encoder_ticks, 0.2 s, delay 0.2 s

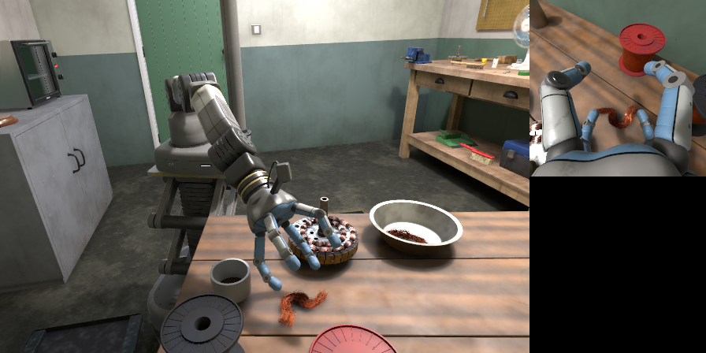R joints -32 74 37 44 16 84, 623 416 96, 60 60 -52, 24 -76 -60, 93, tips 0 -53 123, 53 0 123, 0 53 123, -53 0 123. Torso joints 126. Camera 1004 438 406, -90 -18 -41, -18 98 -4
1685,2888,2468,2554,2225,3005,93,0,-53,123,53,0,123,0,53,123,-53,0,123,126

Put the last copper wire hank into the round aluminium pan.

1695,2960,2398,2569,2228,2986,93,0,-54,123,53,0,123,0,53,123,-53,0,123,126
